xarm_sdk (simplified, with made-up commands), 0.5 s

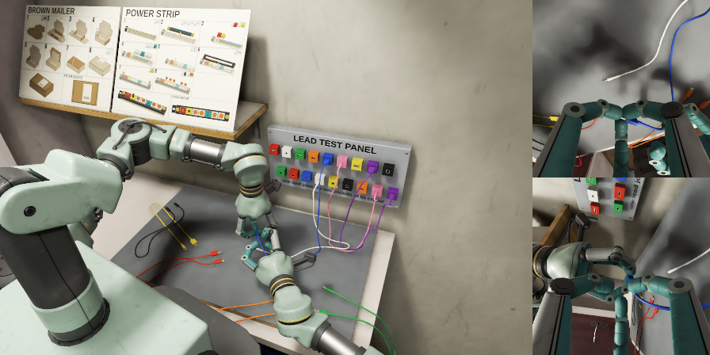R 487 80 139, 62 79 0, -26 21 -94, 21, tips 0 -19 133, 16 9 133, -16 10 133. L 520 126 113, 3 2 -100, 31 -95 -2, 2, tips 0 10 131, 6 -3 131, -9 -5 131. Base. Camera -53 -350 799, 66 50 -56, 57 -82 -6
right.set_servo_cartesian([487.1, 80.1, 139.3, -89.7, 19.7, -38.0])
right.set_gripper_position(128)
right.move_thumb(0.0, -18.8, 132.6)
right.move_index(16.3, 9.2, 132.7)
right.move_middle(-15.9, 9.6, 132.8)
left.set_servo_cartesian([520.1, 126.1, 112.7, -179.1, -1.8, 18.0])
left.set_gripper_position(12)
left.move_thumb(0.0, 9.8, 131.4)
left.move_index(6.2, -3.0, 131.3)
left.move_middle(-9.0, -5.1, 131.4)
base.move(0.0, 0.0, 0.0)

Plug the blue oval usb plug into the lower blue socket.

right.set_servo_cartesian([504.3, 107.0, 122.3, -88.8, 22.9, -37.5])
right.set_gripper_position(129)
right.move_thumb(0.0, -18.9, 132.6)
right.move_index(16.3, 9.4, 132.7)
right.move_middle(-15.9, 9.7, 132.8)
left.set_servo_cartesian([519.9, 126.4, 112.9, -179.1, -1.8, 18.0])
left.set_gripper_position(0)
left.move_thumb(0.0, 6.0, 128.6)
left.move_index(4.0, -1.3, 130.2)
left.move_middle(-6.5, -1.3, 129.2)
base.move(0.2, 0.0, 0.0)
